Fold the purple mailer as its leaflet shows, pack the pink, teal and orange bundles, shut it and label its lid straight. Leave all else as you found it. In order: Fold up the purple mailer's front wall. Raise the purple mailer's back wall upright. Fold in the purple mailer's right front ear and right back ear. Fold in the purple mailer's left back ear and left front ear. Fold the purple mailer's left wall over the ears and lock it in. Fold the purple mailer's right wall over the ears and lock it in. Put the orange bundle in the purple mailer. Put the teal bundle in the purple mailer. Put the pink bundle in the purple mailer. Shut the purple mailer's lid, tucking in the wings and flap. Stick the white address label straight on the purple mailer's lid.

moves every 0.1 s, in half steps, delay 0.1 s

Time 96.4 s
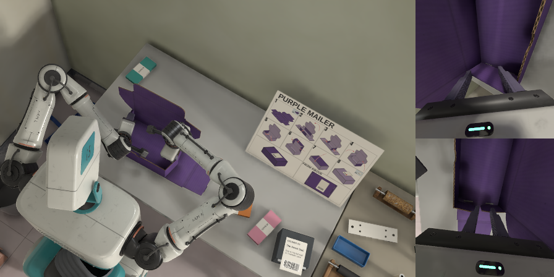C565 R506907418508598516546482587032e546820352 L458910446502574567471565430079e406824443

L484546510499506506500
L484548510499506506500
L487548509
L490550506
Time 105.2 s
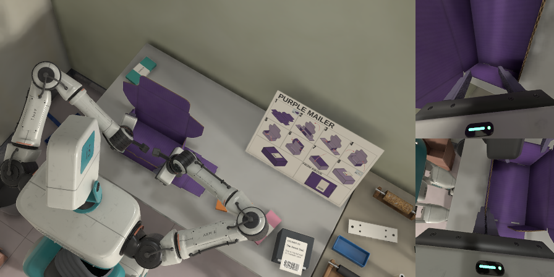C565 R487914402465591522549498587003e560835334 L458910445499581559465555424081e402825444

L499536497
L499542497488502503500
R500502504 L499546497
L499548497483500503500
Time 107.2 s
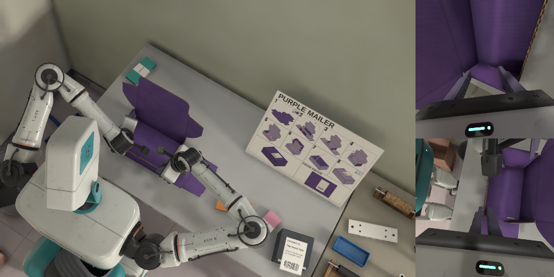C565 R492904401465591522550498587014e561834328 L458911445499579561466557425082e404826444

R577486515505500504500
R589494519505502504500
R591500520505502504500
R562504515
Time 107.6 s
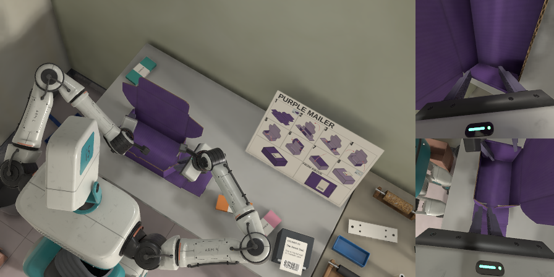C565 R509900403462589526551497586014e563839317 L458911445499579561466557425082e404826444

hold
R502504505500502500500
hold
hold
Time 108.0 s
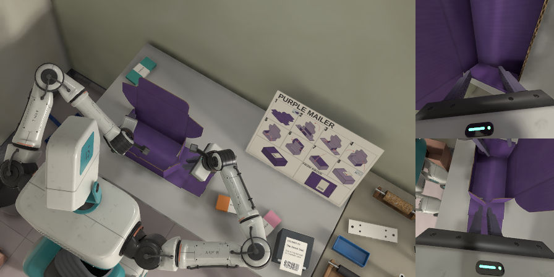C565 R514900404461588527552496586014e563841315 L458911445499579561466557425082e404826444

hold
hold
R501504507
R502504510
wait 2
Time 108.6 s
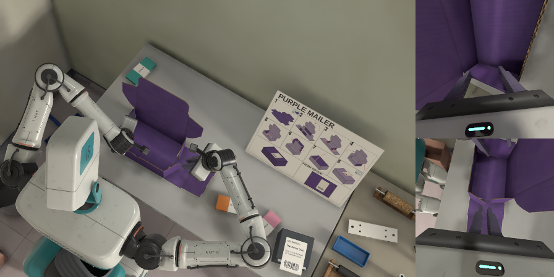C565 R514900404461588527552496586014e563841315 L458911445499579561466557425082e404826444

R489532499507498517500
R475560492515496534500
R469560496516498536500
R462546506513498528500
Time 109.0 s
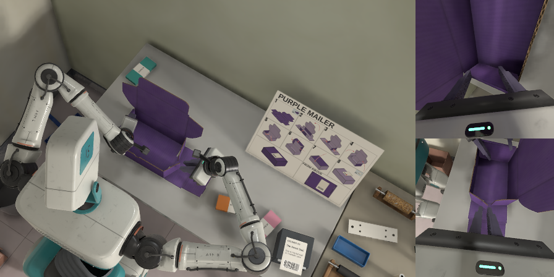C565 R511907403450581531551498586014e564848310 L458911445499579561466557425082e404826444

R453530515507498517500e502512514
R448516526e504492533
R445508531e503488548
R447506532e501488552
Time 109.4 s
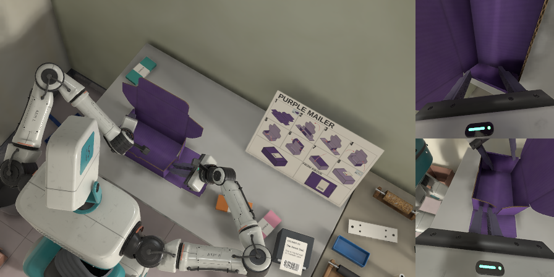C565 R501913406439571536550499587014e565851312 L458911445499579561466557425082e404826444

R452504530e500484547
R460504527
R471502524
R481502517
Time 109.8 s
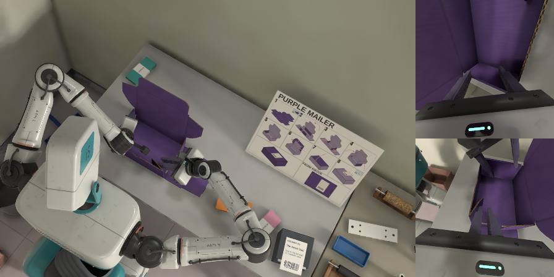C565 R490914411439571535550499587013e564849323 L458911445499579561466557425082e404826444

R490504511
R497504505
hold
hold
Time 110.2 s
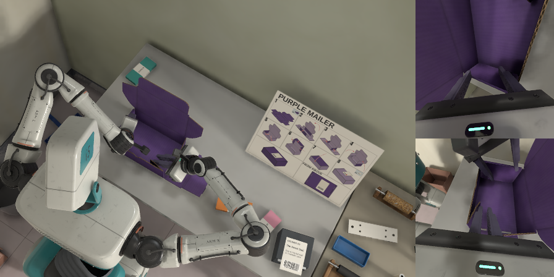C565 R487914413439571536550499587013e564848326 L458911445499579561466557425082e404826444

R503502504499500502500
hold
R508500502
R515498496499500497500
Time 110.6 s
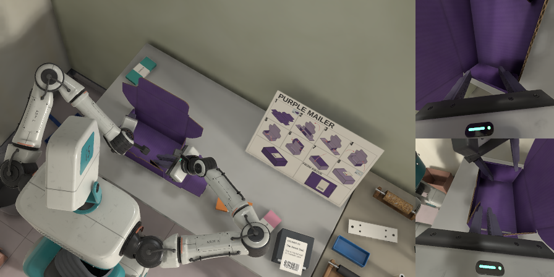C565 R487913413439571536550499587013e564848326 L458911445499579561466557425082e404826444

R529490490497500496500
R543484485495500493500
R553478483495500488500
R556474485493502483500e496474471
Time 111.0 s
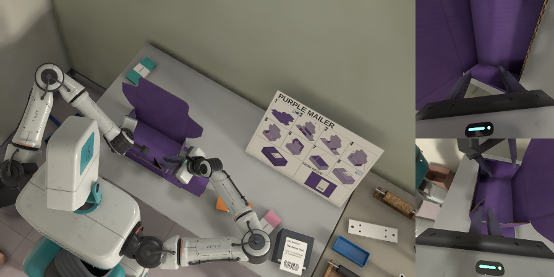C565 R494910410442574535550499587013e564848321 L458911445499579561466557425082e404826444

R551470496494504471500
R544468510494506457500
R534474526494508448500
R526482537494510444500 L496546498
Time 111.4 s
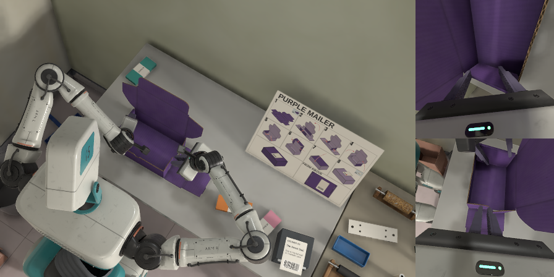C565 R505903409465587534552488585014e563839319 L458911445499579561466557425082e404826444

R519494547495510442500e450410598 L496542498
R513506555494510444500e432414612 L496536498
R508518548495508455500e434440599 L496528498
R506524534497504470500e449468573 L496520498
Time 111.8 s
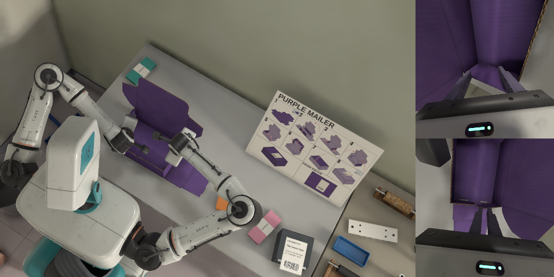C565 R508901419507595531549469582014e552821339 L458911445499580560466556424081e403826444

R504524515498502486500 L497516496
R499522502 L496514498
R495518496 L498514499
R495516493
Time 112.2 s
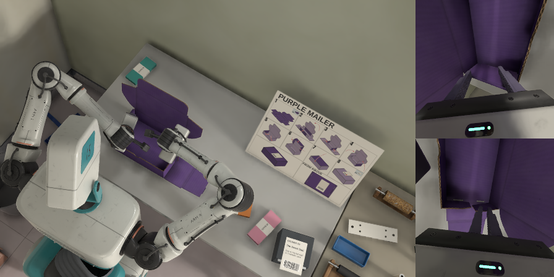C565 R509906421517594530547465581014e545817349 L458910445498583556465552422080e401825445

R495514496 L498520499
R499512497 L498524499
L498530499
R501512498497500501500 L498538499
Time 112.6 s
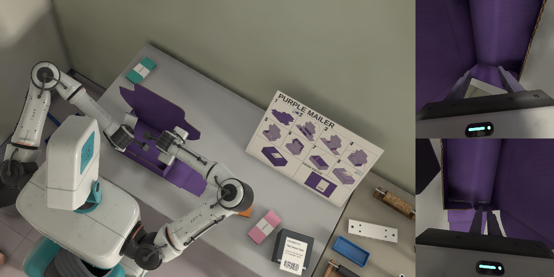C565 R508907421517593531547464581013e545817350 L458910445498583556465552422081e401825445

L498544499
L498550499
L497550496
L497550496
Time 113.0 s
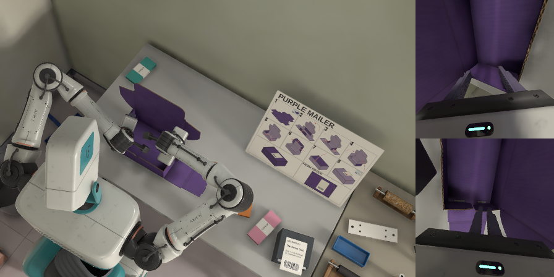C565 R508907421518593531547464581013e545817350 L458911445499580560466556425082e403826445

hold
hold
L502524501483498503500
L506500505488492501500
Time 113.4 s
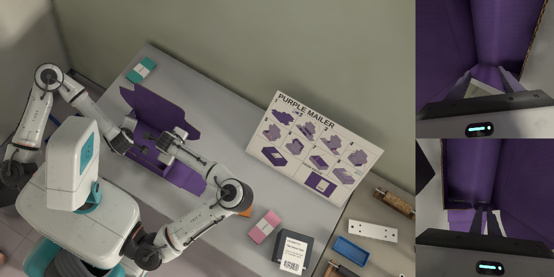C565 R508907421518593531547464581013e545817350 L458911446499579561466557425082e403826444

L505486504493482497500
L498480504499468493500e511488492
L487488498503454490500e524492487
L481498493503444488500
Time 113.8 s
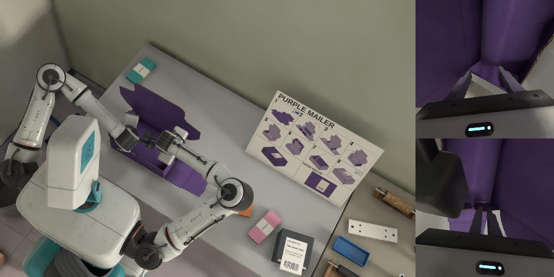C565 R508907421518594531547465581013e545817350 L458907446491579560482558421080e405824443

L478504491497442488500
L478508490492444485500
L478514490485446481500
L476516490479448479500
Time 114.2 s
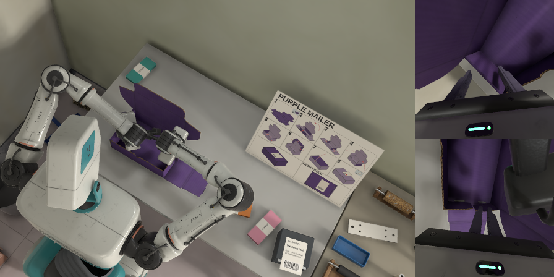C565 R508907421518594531547465581013e545817350 L453908444475583550524555420080e408826442

L478516490476448477500
L482516487474450476500
L490518484474454472500
L498520481474456467500
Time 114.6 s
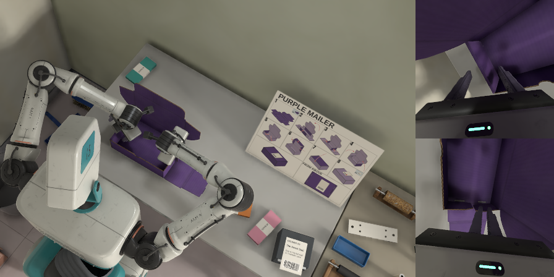C565 R508907421518594531547465581013e545817350 L449912441477595523563532430080e397830448

L502518479475458465500
L503516479475462468500e420526510
L502510487483476481500e449516504
Le484506501
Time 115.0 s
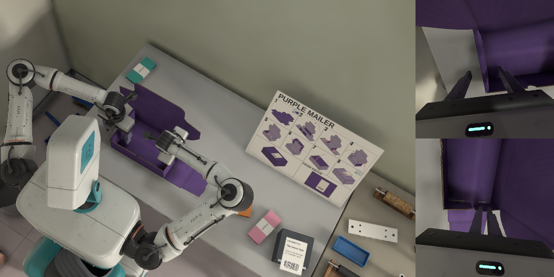C565 R508907421518594531547465581013e545817350 L449915437498600501586502450080e379836451

hold
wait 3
L500500500
hold
hold
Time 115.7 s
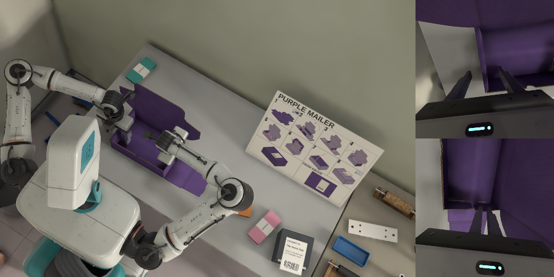C565 R508907421518594531547465581013e545817350 L449915436499600500587501450080e377837451

hold
L500502500500500500460
L500502500500500500460
L499500502500500500460
hold
L502500501500500500460
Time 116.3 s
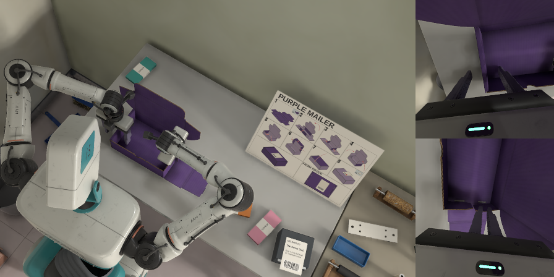C565 R508907421518594531547465581013e545817350 L449915436499600500587501450067e376837451

L502502501500500500460
L502502501500500500460
hold
hold
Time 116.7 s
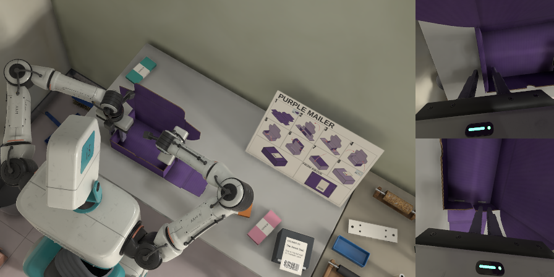C565 R508907421518594531547465581013e545817350 L449915436499600500587500450036e377837451

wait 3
R499510497
R499508497
R502496492499502502500
R505480485498506504500
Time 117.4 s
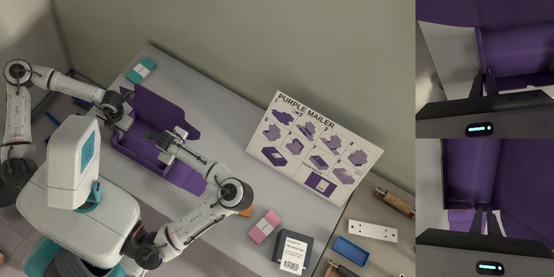C565 R508907421518594531547465581013e545817350 L449915436500600500587500450009e376837451

R513474473497520505500
R526486455496540509500e507488468
R536500444495556511500e510492465
R540510440495564511500e512500466
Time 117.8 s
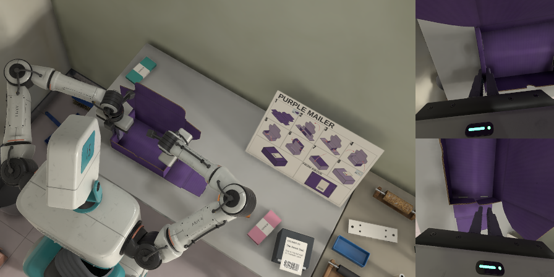C565 R511903414518595526561468572014e546815344 L449915437500600500587500450009e376837451

R545516444496566509500e512504470
R550520451495566506500e514510476
R554524457496566503500e524526483
R557528461497568501500e531542486
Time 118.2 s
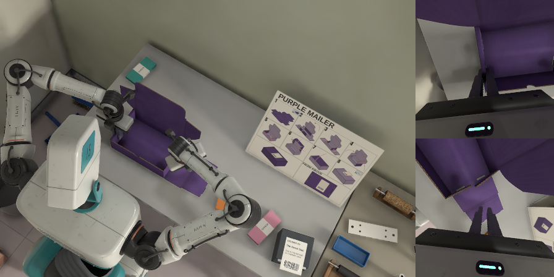C565 R521906402521597513591476534014e550816337 L449915436500600500587500450009e376837451

R559528462496568500500e528544487
R560528464496566500500e526544484
R560528464496566498500e525542481
R560528464496566498500e523544480
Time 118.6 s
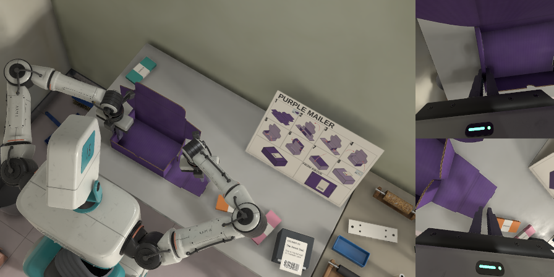C565 R534912394523597498596477485014e556826333 L449915436500600500587500450009e376837451

R545522471498552499500e518538482
R522510486498524499500e509520491
hold
hold
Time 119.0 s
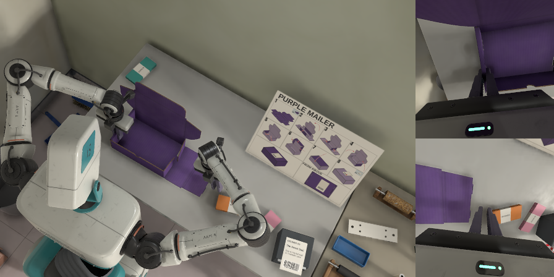C565 R544916388521597488584476451014e560833329 L449915436500600500587500450009e376837451

hold
hold
hold
R499498497
R497498496
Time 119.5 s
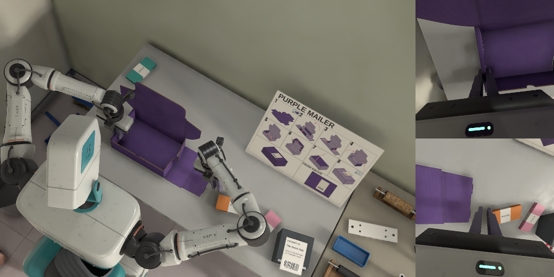C565 R544916388521597488584476452014e560833329 L449915436500600500587500450009e376837451

hold
hold
hold
R500500500500500500540
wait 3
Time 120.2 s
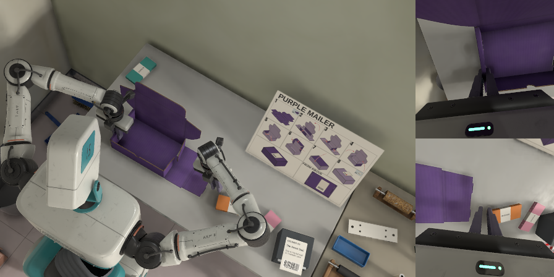C565 R544916387521597488584476452014e560833329 L449915436500600500587500450009e376837451

hold
hold
hold
hold
R501508498
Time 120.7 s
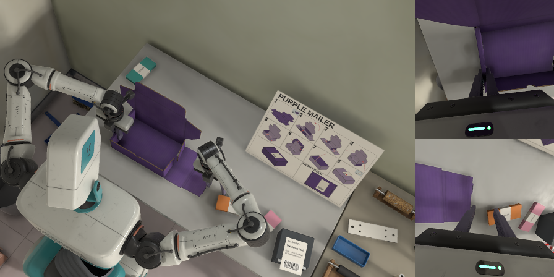C565 R544916387521597488584476452054e560833329 L449915436500600500587500450009e376837451

R503522499
R502528501
R501524503
R502516501
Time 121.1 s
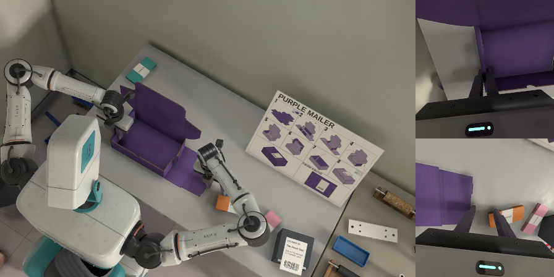C565 R544920387521597488584476452054e561835330 L449915436500600500587500450009e376837451

R502508501
hold
hold
R496504505
R489502508
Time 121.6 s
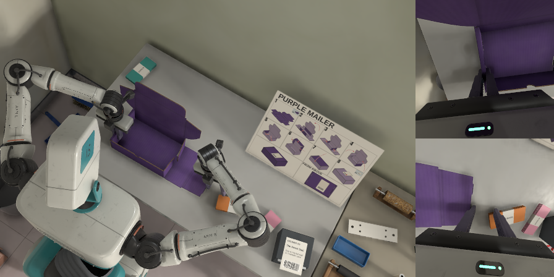C565 R544921387521597488584476452053e561835330 L449915436500600500587500450009e376837451

R487502509
R488500507
R491494505
R493484505501498503500
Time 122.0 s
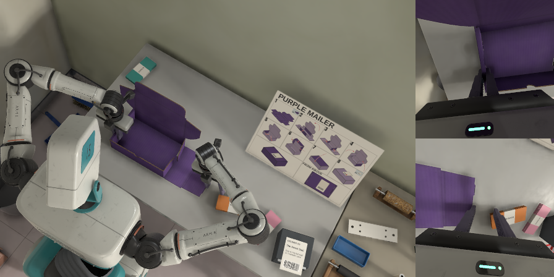C565 R543921388522597488584475452053e560835332 L449915437499600500587501450009e376837451

R491470505502498505500
R488462507505500507500
R482464509509500513500
R479468512510498516500
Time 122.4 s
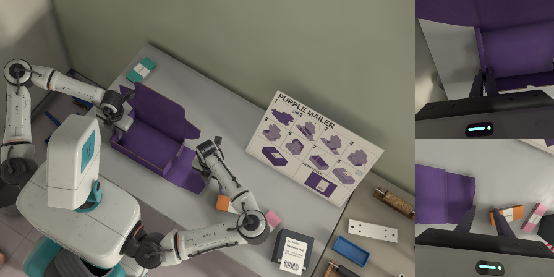C565 R542915389520597489584477452053e560833330 L448915437499600500587501450009e376837451

R475474515509498518500
R470476516510500516500e499496488
R467478517506500510500e495488502
R469480518502498505500e493486514
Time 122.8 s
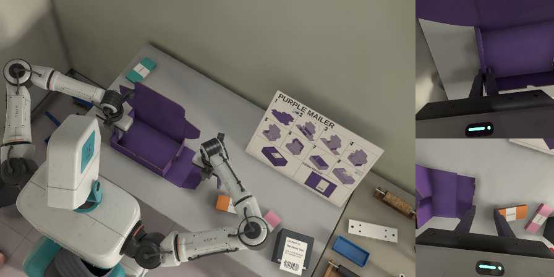C565 R537909391509599495586490450053e561833326 L448915437499600500587501450009e376837451

R485480508e496488503
R507484495
R528506483
R541530475500500500500
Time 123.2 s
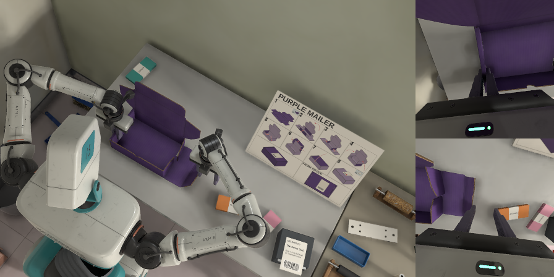C565 R535905393507600496587492451053e560831327 L449915437499600500587501450009e376837451

R540542477495500488500
R531546482488500479500
R518552491487500480500
R508552497493500488500
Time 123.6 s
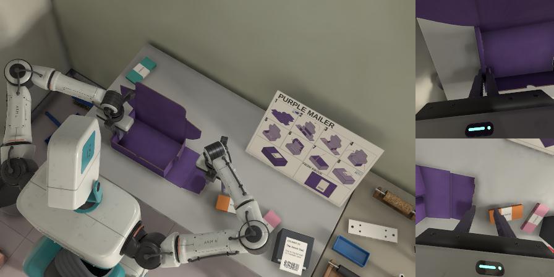C565 R543913388515599492586483451054e561834325 L449915436500600500587500450009e377837451

R503532499497500492500
R500510500
hold
hold
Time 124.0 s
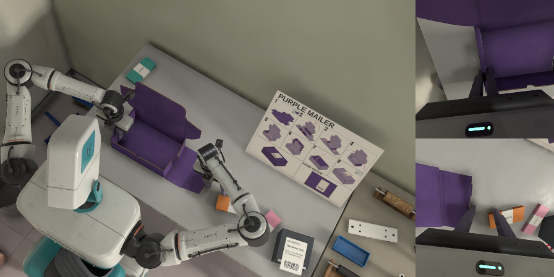C565 R544920388521597488584475452054e561836330 L449915436500600500587500450009e376837451

R488490507505500512500
R476478513514500522500e504500464
R469466518516500526500
R463458522515498525500
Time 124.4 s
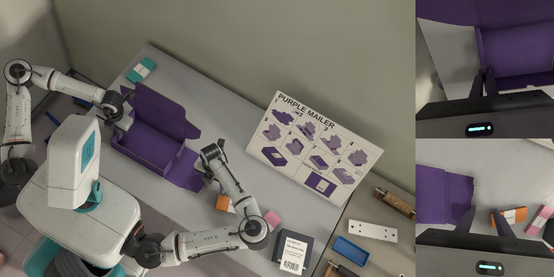C565 R542918389513599493586485451053e561836326 L449915437499600500587500450009e376837451

R457452524509498518500
R454452526505500509500
R450458529508500515500
R450468529516500528500
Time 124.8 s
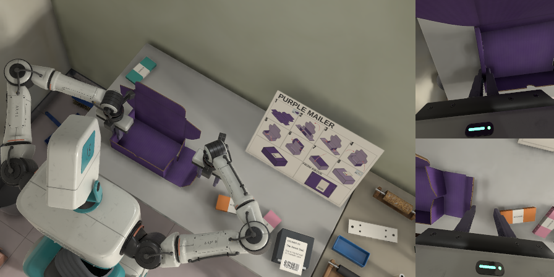C565 R533908394500600501587500451053e561834324 L449915437499600500587501450009e376837451

R452484526524500543500
R454494526533500556500
R456500526536500562500e511564427
R457504524535500561500e505558436
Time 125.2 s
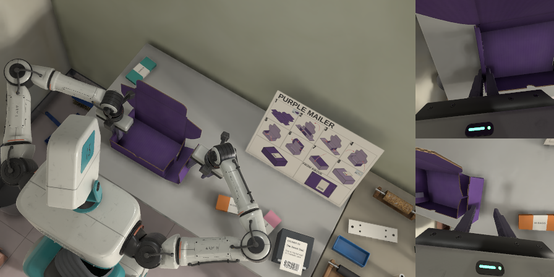C565 R522903400470594518581535454053e563841316 L449915437499600500587501450009e376837451

R455508525534500559500e501554452
R454510526531500555500
R454512526520500536500
R455512525
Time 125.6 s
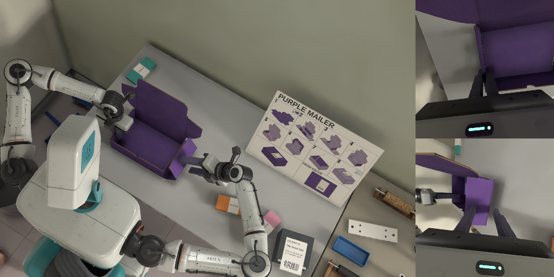C565 R512904406433563539555578469054e564853305 L449915436499600500587501450009e376837451

R455508525495498488500
R459504520483498472500
R465504516474498458500e496428582
R472508513470498448500
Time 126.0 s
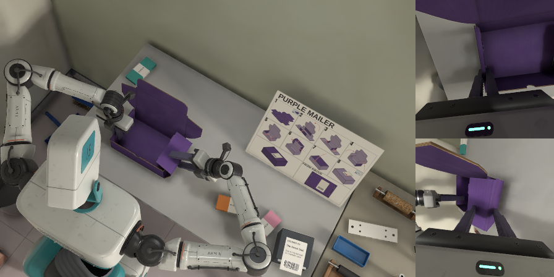C565 R503905411435566538558575467054e565851314 L449915436499600500587501450009e376837451

R480516510466498441500
R488526505464500438500
R495536502463500435500e417406640
R497538501467500440500e402426633
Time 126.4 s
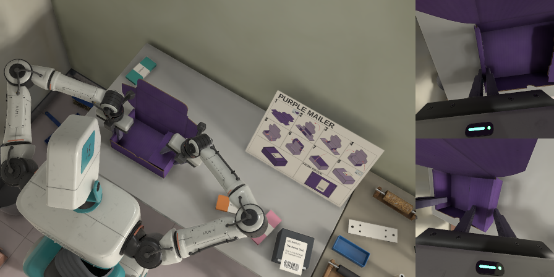C565 R498908414469593518581536454053e557831339 L449915436499600500586501450009e377837451

R502524501479500461500e434462581
Re475488528
R504502500
hold
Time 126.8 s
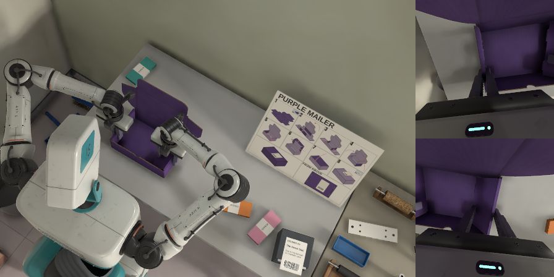C565 R497913414497600502587503451054e543821357 L449915436500600500587500450009e376837451

R502502501501500498460
R509508495499500497460
R515516492497500496460
R518518491497500496500
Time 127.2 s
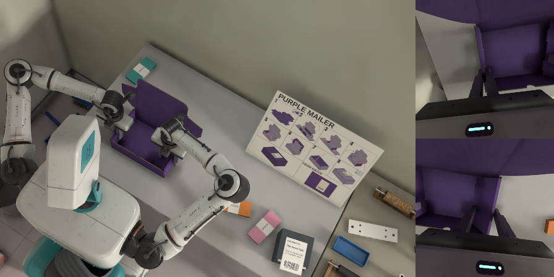C565 R498914414498600502587503451054e543821357 L449915436500600500587500450009e376837451

R518514491497500496463
R506512496
R504510497
R504504497
